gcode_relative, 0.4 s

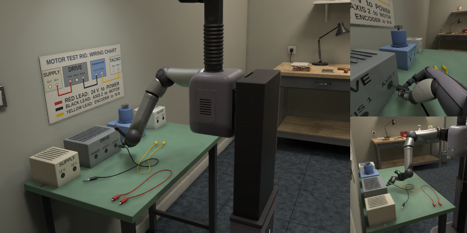R 581 -153 50, 76 -1 -65, -1 -100 0, 2, tips 14 29 105, 14 51 106, 5 37 56, -9 35 49. Base. Camera -356 1034 660, 45 -84 -30, -88 -47 -3

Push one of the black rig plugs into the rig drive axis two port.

G91 G1 X8.2 Y-1.0 Z-0.1 A0.0 B0.0 C0.0 S0.0
M100 (thumb) 0.5 7.2 -2.4
M100 (index) 0.6 -7.9 -3.4
M100 (middle) 0.0 -0.5 -1.9
M100 (ring) 0.0 1.0 -2.1
